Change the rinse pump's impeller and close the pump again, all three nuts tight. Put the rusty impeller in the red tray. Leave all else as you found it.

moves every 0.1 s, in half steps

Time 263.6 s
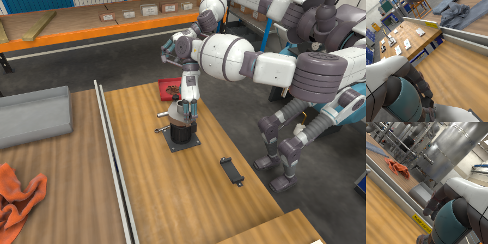C543 R488639522456589489425457450043t521526653i530589655m506590655e567591651 L507650429501600499485501599020t521464653i530424655m506423654e590580387

hold
hold
hold
L501502499
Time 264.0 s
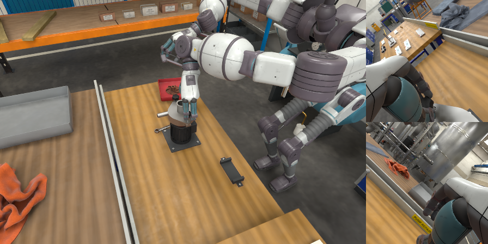C543 R488639523456589489425457450043t521526653i530589655m506590655e567591651 L507650429501600499485501599021t521464653i530424655m505423654e590580387

hold
hold
hold
L500504497504500504500e507496493
L500508497507500507500e511490488
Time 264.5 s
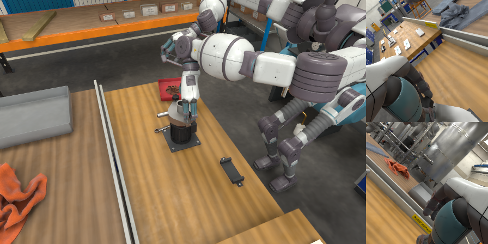C543 R487639523456589489425457450043t521526653i530589655m506590655e567590651 L507651429500600500485500599021t521464653i530424655m505423654e590580386

L500510497t502484496i500512496e507486495
L500510500t502485496i500511496e500488503
L499506501e501492501
Le501492501
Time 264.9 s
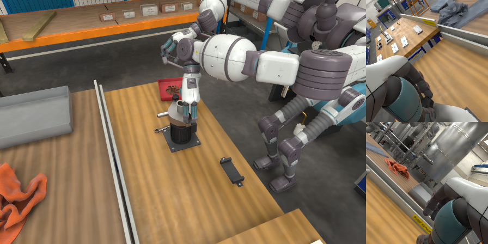C543 R488639523456589489425457450043t521526653i530589655m506590655e567590651 L507653429498600503485497599021t521464653i530424654m505423654e591578386

hold
Lt502484496
Lt502485497i499511497
L500504500
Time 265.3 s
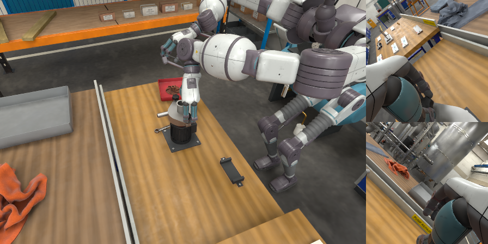C543 R488639523456589489425457450043t521526653i530589655m506590655e567591651 L507653429498600503485497599021t521464653i530424654m505423654e591577386

L500506500500506500500t502485496e504480501
L499506501501538501500e519464488
L500502503501574501500t502484495e539464465
L500502503503594500500t503482495i500513496m501506499
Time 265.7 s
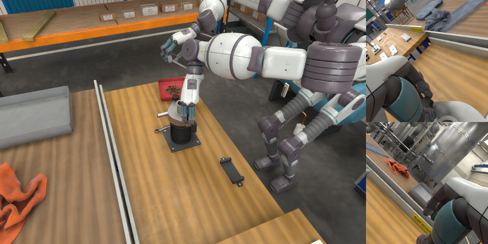C543 R488639523456589489425457450043t521526653i530589655m506590655e567590651 L507654429498600503512497599021t521464653i530424655m505423654e595571383

L500502503501596499500t502480494i500514495m501506498
L500502503501596501500t502479494i499515495
R497500500 L502502504501596501500
L503502503503596500500e576518434
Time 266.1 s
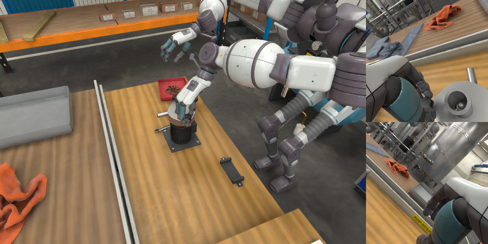C543 R487639523456589489425457450043t521526653i530589655m506590655e567590651 L507654430502600502573497569020t521464653i530424655m506423654e608573370

L503502503503596500500
L504502501504592501500e563522451
L503502500504586501500
L503502500503578500500
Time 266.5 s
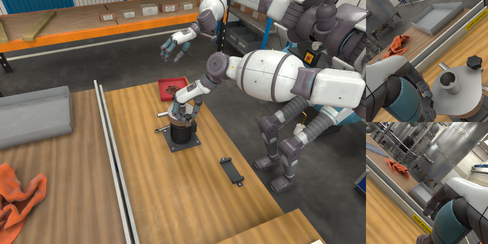C543 R487639523456589489425457450043t521526653i530589655m506590655e567590651 L508654430503600501599497516020t521464653i529424655m506423654e620576360

L503502500503572500500e523516483
L503502500504566498500
L503498500504544498500
L501496499
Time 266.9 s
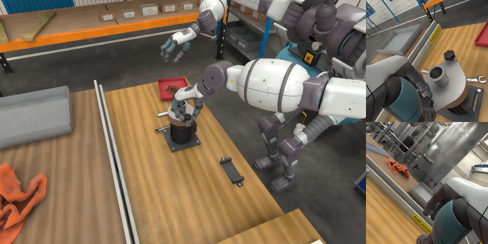C543 R487639523456589489425457450043t521526653i530589655m506590655e567590651 L508654431503600500594497465020t521464653i529424655m506423654e624580358

L501494499501504499500
hold
hold
hold
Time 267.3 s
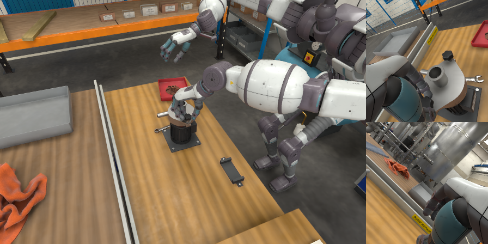C543 R487639523456589489425457450043t521526653i530589655m506590655e567590651 L508653430504600501593497463020t522464653i529424655m506423654e624580357

L485496487499482504500t501487497i500509497m500504499
L468498476496466507500t500498500i500502500m500501500
L457498473496460507500t498499499i500499500m500498500
L452502478497460503500t495495499i500497501m500496501e470484521
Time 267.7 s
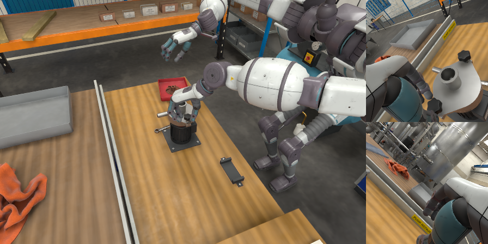C543 R488639523456589489425457450043t521526653i530589655m506590655e567590651 L503653426500600500599500484030t521474655i530425655m506424654e623579358

L455504497499458501500t499492498i500496500m500497500e462482528
L464502513499458501500t502493499i500497500m500497500e460484529
L481500524499458501500t505497499i500495500m500495500
L497500527499458501500t508502500i500492500m500493500
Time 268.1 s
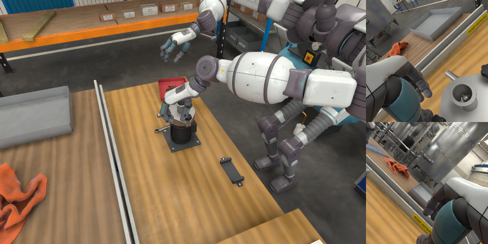C543 R487639522456589490425457450043t521526653i530589655m506590655e567590650 L497653428500600500599500514023t516462652i530420655m506419654e616576364

L513502528499458501500t509507501m500495501
L525504520499458501500t509511502m500497501e481486518
L534506510499458499500t505515503i500499500
L538504494499458499500t500514502
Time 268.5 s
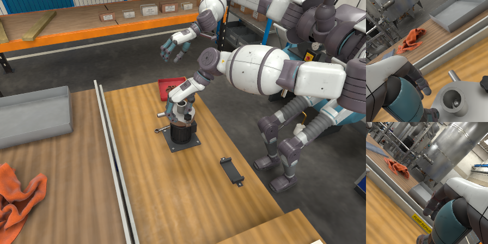C543 R487639523456589489425457450043t521526653i530589655m506590655e567591651 L501653431500600500591500542035t528470653i530414655m506415655e611574367

R501498499 L534502480499460499500t497510501
L530502470499460499500t496506501e501488501
L519502466499460499500t495502500
L507500466499460499500t495498500
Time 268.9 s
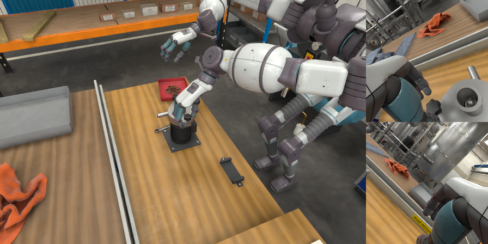C543 R488639522456589489425457450043t521526653i530589655m506590655e567590651 L507653425500600500574500567044t523479654i530414655m506415655e612572367

L497502468499460499500t496495500
L486500471500460500500t497493499
L478500480500460500500t500490499e466498529
L474500490497460500500t504487499e457494539
